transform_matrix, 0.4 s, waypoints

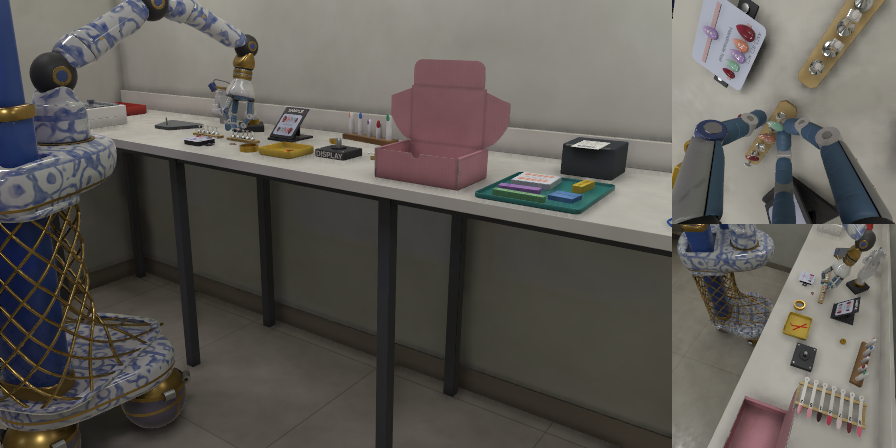R 481 -312 839, -25 9 -96, 89 -36 -27, 16, tips 0 -31 147, 7 4 147, -7 4 147. Base. Camera -1387 -1100 1153, 92 23 -30, 24 -97 -1
matrix: 0.372 0.893 -0.252 0.481 0.928 -0.360 0.094 -0.312 -0.006 -0.269 -0.963 0.839; gripper: 0.016; thumb: 0.000 -0.031 0.147; index: 0.007 0.004 0.147; middle: -0.007 0.004 0.147
base: 0.000 0.000 0.000

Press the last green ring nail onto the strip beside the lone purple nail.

gripper: 0.012; thumb: 0.000 -0.027 0.148; index: 0.008 0.004 0.146
